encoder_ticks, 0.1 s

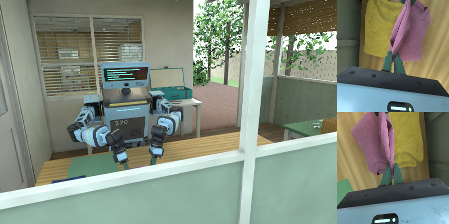R joints 105 21 -74 67 -99 81 135, 646 -99 923, 13 25 -96, 99 -3 13, 8. L joints 114 11 -92 56 96 -72 -49, 655 33 926, 11 -26 -96, -99 4 -12, 8. Torso joints 414. Base. Camera 1733 -241 1547, -91 32 -26, 33 94 -2
3242,2285,1203,2811,925,2969,3581,8,3350,2169,1006,2681,3144,1225,1489,8,414,0,0,2048

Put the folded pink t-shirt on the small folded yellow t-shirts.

3244,2275,1200,2790,906,2946,3566,7,3347,2162,1006,2664,3122,1249,1477,8,414,0,0,2048
